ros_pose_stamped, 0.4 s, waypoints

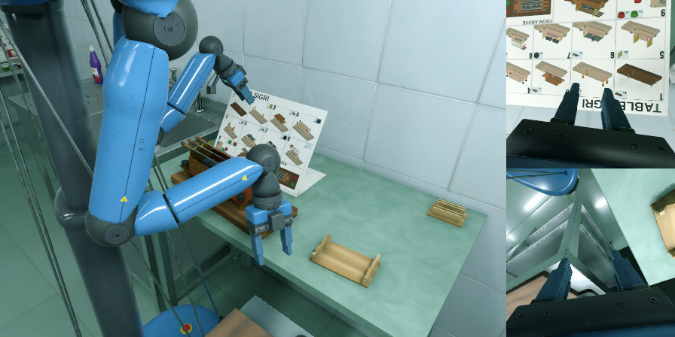R 270 -258 108, 1 -27 -96, 100 8 -1, 63. L 423 318 272, 56 12 -82, -21 98 0, 36. Base. Camera 3 -815 704, 31 80 -51, 93 -37 0
right_pose: {position: {x: 0.2701, y: -0.2583, z: 0.1077}, orientation: {x: 0.673, y: 0.727, z: -0.094, w: 0.097}}
right_gripper: {position: 0.0626}
left_pose: {position: {x: 0.4228, y: 0.3181, z: 0.2722}, orientation: {x: -0.102, y: 0.948, z: 0.033, w: 0.298}}
left_gripper: {position: 0.0360}
base: {forward: 0.0000, left: 0.0000, turn_left: 0.000}

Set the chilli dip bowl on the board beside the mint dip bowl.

right_pose: {position: {x: 0.2657, y: -0.2599, z: 0.1084}, orientation: {x: 0.673, y: 0.727, z: -0.092, w: 0.098}}
left_pose: {position: {x: 0.4176, y: 0.3160, z: 0.2749}, orientation: {x: -0.102, y: 0.948, z: 0.033, w: 0.301}}
base: {forward: -0.0540, left: -0.0008, turn_left: -0.173}
